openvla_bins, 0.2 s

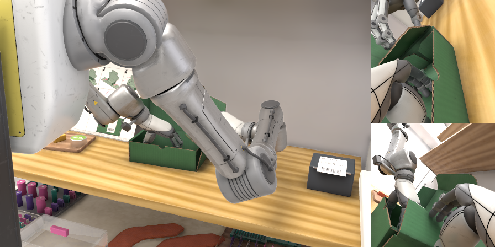R 56 43 1287, -62 46 64, -50 -86 13, 59, tips 12 13 134, 25 89 135, 6 89 135, -11 89 131. L -78 102 1339, -1 84 55, -100 4 -8, 67, tips 12 -9 134, 25 -92 136, 7 -92 135, -11 -93 132. Base. Camera 540, 3 -95 -31

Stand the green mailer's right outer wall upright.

128 128 128 128 128 128 146 128 128 128 128 128 128 128 128 128 128 128 128 129 127 127 128 133 120 150 128 127 129 128 128 128 128 128 128 128 128 128 128 128 128
